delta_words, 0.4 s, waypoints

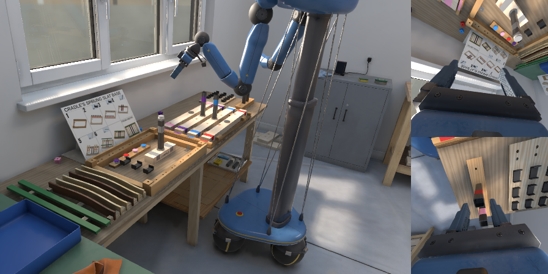R 357 581 2382, 0 100 0, -88 0 47, 47. L -132 389 1631, -58 82 3, -5 0 -100, 94. Base. Camera 790, 3 41 91, 100 -7 0

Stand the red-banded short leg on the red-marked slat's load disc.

R left 1 down 63 near 1 L right 0 B500500500
